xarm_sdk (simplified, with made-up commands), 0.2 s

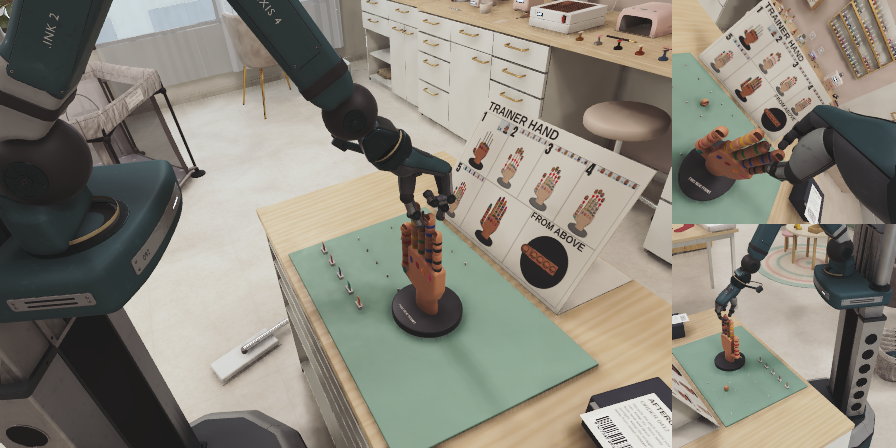R 568 98 243, 7 -16 -98, 91 40 0, 12, tips 16 28 124, 15 66 125, 6 43 73. Base. Camera 465 -512 685, -7 81 -58, 99 0 -12
arm.set_servo_cartesian([568.2, 98.0, 242.9, 179.9, 10.4, 113.8])
arm.set_gripper_position(109)
arm.move_thumb(15.6, 27.5, 124.4)
arm.move_index(15.4, 66.4, 125.4)
arm.move_middle(6.1, 43.4, 73.3)
base.move(0.0, 0.0, 0.0)

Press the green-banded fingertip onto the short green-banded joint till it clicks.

arm.set_servo_cartesian([568.8, 98.2, 242.9, 179.8, 9.9, 113.3])
arm.set_gripper_position(112)
arm.move_thumb(15.9, 27.9, 124.4)
arm.move_index(15.0, 65.2, 125.3)
arm.move_middle(6.0, 43.5, 73.8)
base.move(0.2, 0.0, 0.0)
